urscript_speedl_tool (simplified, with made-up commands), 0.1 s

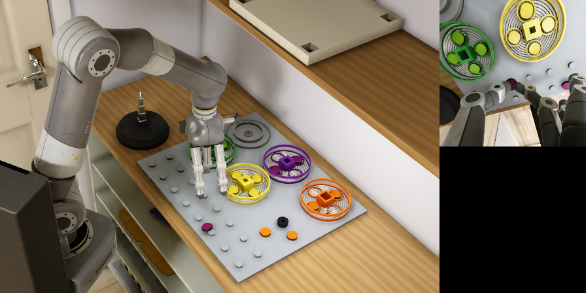R -1 1197 1265, -1 100 0, 23 0 -97, 6, tips 0 -16 176, 30 114 166, 0 13 179, -30 112 167. Base. Camera 1283, 3 67 74, 100 -4 0

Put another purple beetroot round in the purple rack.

speedl(in_tool([0.162, -0.050, 0.001, -0.01, -0.03, 0.68]), a=5)
rq_move(255)
set_thumb([0.000, 0.000, 0.000])
set_index([0.000, -0.020, 0.015])
set_middle([0.000, 0.000, 0.000])
set_ring([0.000, 0.000, 0.000])
set_base([0.000, 0.000, 0.00])
